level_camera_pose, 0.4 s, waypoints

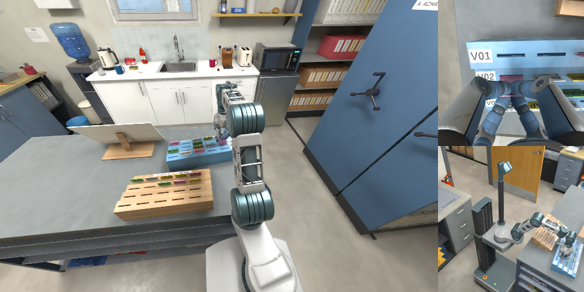R 23 552 644, 0 100 0, -84 0 55, 2, tips 0 -10 157, 11 0 157, 0 11 157, -11 0 157. Base. Camera 704, 0 70 71, 100 0 0
R506638411500600500416500555002t500500500i500500500m500500500r500500500 B500500500

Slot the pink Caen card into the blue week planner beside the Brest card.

R506645411500600500416500555000t500510495i486499492m499485491r515499492
